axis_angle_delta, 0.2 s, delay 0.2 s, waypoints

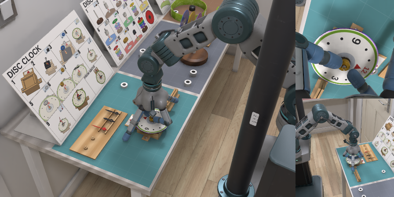R 133 527 38, 0 0 -100, 20 98 0, 18, tips 0 -18 127, 124 0 139, 0 19 128, -124 0 138. Base. Camera -579 80 920, 62 40 -68, 54 -84 -1

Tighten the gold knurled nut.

position: 0.1 0.0 0.0; rotation: 0.00 0.00 1.00 51.8; thumb: 0.0 0.0 0.0; index: 0.0 0.0 -0.1; middle: 0.0 0.0 0.0; ring: 0.0 0.0 0.0
base: 0.0 0.0 0.0
